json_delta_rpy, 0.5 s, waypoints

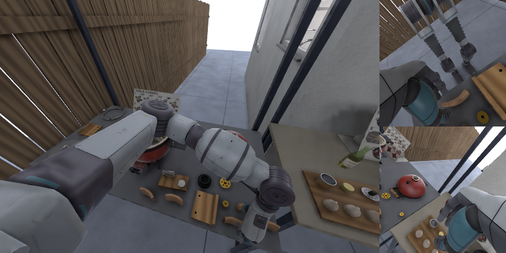R 425 -522 499, 0 0 -100, 94 34 0, 32, tips 21 32 153, 34 84 155, 9 84 154. L 376 -145 116, 33 0 -95, 94 -4 33, 31, tips 21 -32 153, 34 -84 154, 9 -84 155. Base. Head 16 41. Camera 184 23 734, 72 21 -66, 28 -96 0

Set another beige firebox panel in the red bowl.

{"right": {"position": {"x": 0.0, "y": 0.3, "z": 0.1}, "grip": 0.26, "thumb": {"thumb_x": 0.5, "thumb_y": 0.4, "thumb_z": -0.4}, "index": {"index_x": 0.0, "index_y": -0.1, "index_z": 0.0}, "middle": {"middle_x": 0.0, "middle_y": 0.2, "middle_z": 0.0}}, "left": {"position": {"x": 3.5, "y": 17.7, "z": -40.2}, "rotation": {"roll": -0.1, "pitch": 0.1, "yaw": -1.0}, "thumb": {"thumb_x": 0.2, "thumb_y": 0.0, "thumb_z": 0.0}, "index": {"index_x": 0.0, "index_y": -0.1, "index_z": 0.0}, "middle": {"middle_x": 0.0, "middle_y": 0.1, "middle_z": 0.0}}, "base": {"forward": 0.0, "left": 0.1, "turn_left": 0.0}, "head": {"pan": -0.1, "tilt": 0.0}}
